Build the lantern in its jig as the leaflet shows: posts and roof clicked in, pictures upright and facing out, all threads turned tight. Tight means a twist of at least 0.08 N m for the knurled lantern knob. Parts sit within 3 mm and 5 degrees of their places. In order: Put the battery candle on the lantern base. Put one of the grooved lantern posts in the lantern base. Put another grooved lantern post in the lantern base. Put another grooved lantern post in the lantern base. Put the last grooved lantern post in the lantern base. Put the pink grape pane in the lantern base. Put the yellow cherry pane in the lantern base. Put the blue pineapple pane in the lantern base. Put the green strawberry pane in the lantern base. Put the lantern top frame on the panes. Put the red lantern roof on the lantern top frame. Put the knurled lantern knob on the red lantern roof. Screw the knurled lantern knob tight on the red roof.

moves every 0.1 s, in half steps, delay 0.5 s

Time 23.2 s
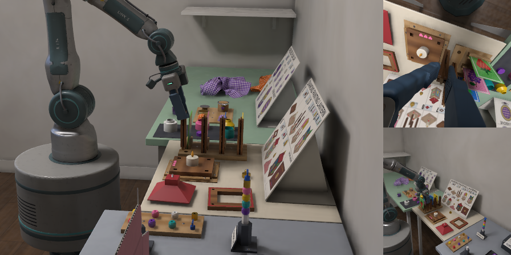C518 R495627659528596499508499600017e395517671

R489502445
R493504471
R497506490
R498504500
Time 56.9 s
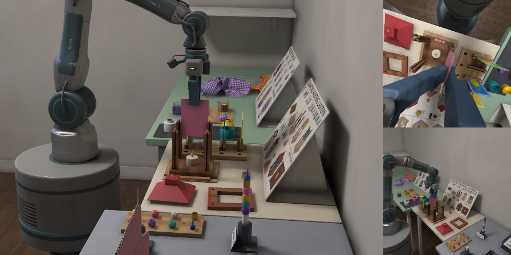C518 R503616650499600500510500599001e416517667

R498518500
R498508500
hold
hold
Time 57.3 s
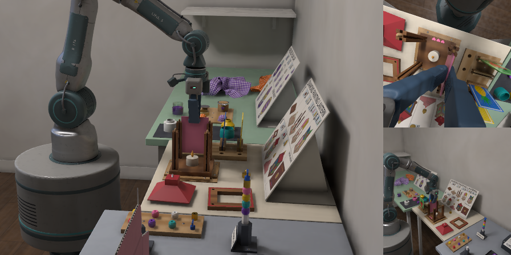C518 R503630650499600500510500599001e421518666

R496500500500500500510
hold
hold
hold
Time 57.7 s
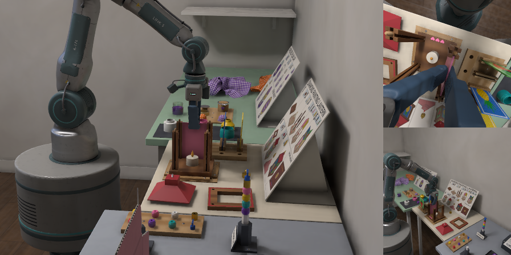C518 R503633650499600500510500600001e424519666

hold
hold
R498496498
hold
hold
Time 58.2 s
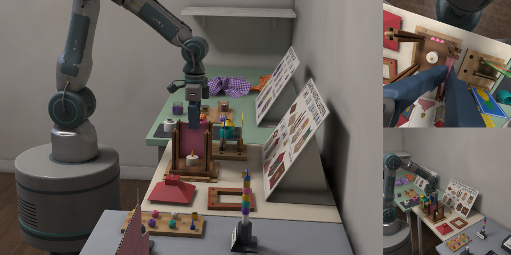C518 R503633650500600500510500600001e424518666

hold
R498470504
R501442510500496500503
R514434523500478500500
R534444537500460500504
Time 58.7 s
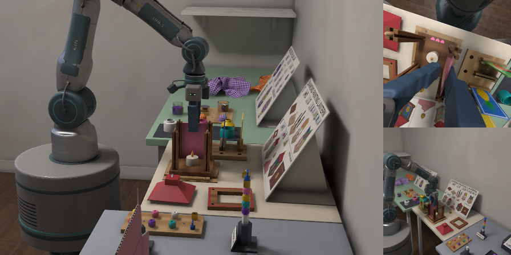C518 R503634650499600500510500600016e424519666

R554464552502448502500
R565484561502440502500
R567498565502428502500
R563506563501416502500
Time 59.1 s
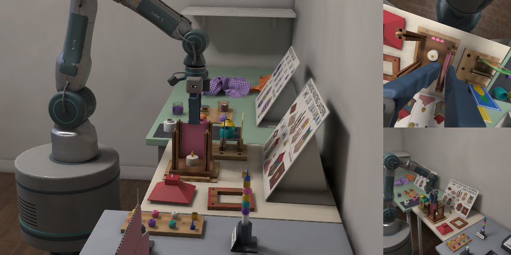C518 R504628651499600500509500600016e421518667

R566510564504410502500
R570514568503412502500
R571516570504416501500
R569516568504420502500
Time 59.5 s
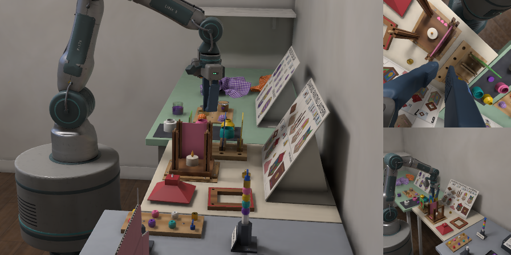C518 R516620663498600500466499594020e427519668

R557514556504432500500
R543510542504450501500
R521502522502472500500
R505498507
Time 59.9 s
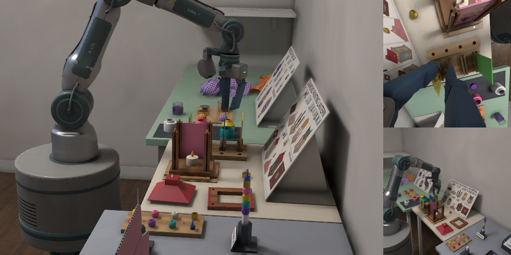C518 R532623678495600500416496553020e443524672

hold
hold
R498520498502502498500
R498540498
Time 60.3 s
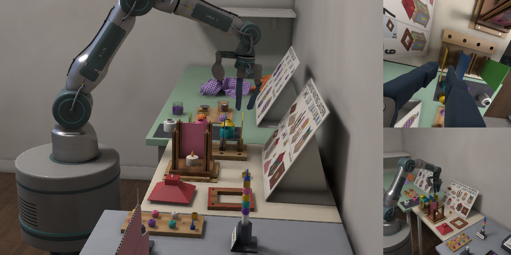C518 R543626689494600500401494511020e456531676

R500544498502500498500
R500536498
R498528498
R498522500
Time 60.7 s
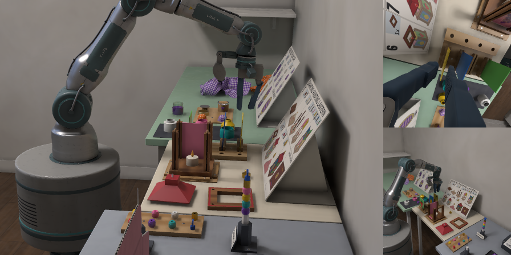C518 R544626689494600500401494509020e457532677

R498512500
hold
hold
R498496500500500498480
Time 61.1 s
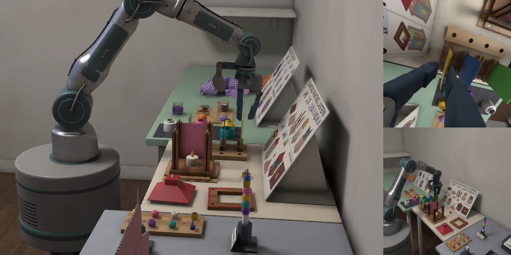C518 R544635689495600501401495509020e459533677

hold
R498498500500500500500
hold
hold
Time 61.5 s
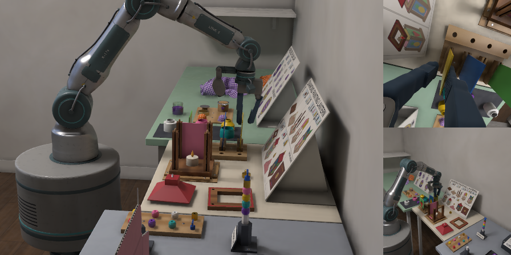C518 R544639689495600501401495509020e460534677

hold
hold
hold
R498468498
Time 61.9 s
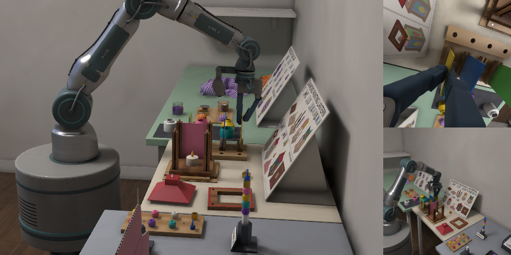C518 R544639689496600501401496510002e460534677

R498440496500502500500
R493440491500516498500
R488458483500532498500
R481462470500554500500
R477460460500572500500
R472456457499580498500
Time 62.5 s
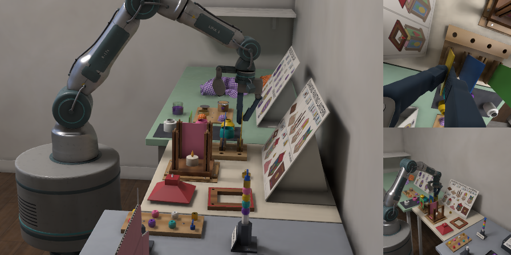C518 R544637689495600501401495509002e459534677

R470456457499582498500
R472456456500582500500
R472458454500582500500
R472456453498584499500
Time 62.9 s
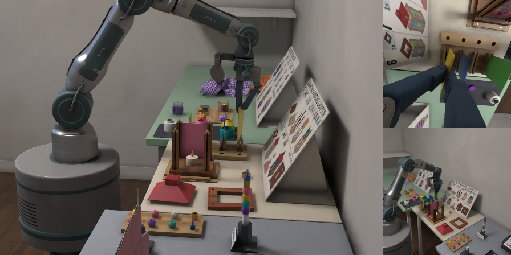C518 R542626685496600502406496533002e454530675

R470456456498584499500
R470456455499582502500
R472458456500582502500
R473460456498582500500
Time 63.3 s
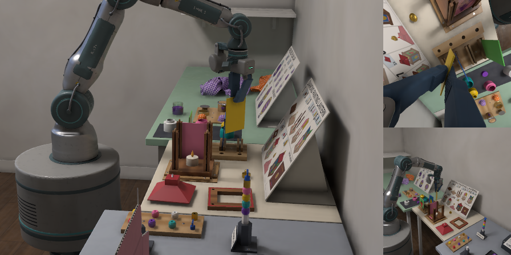C518 R537617675499600503442497581002e445525671

R473466460498582500500
R477470463498582501500
R478476466498582501500
R477478465498576501500
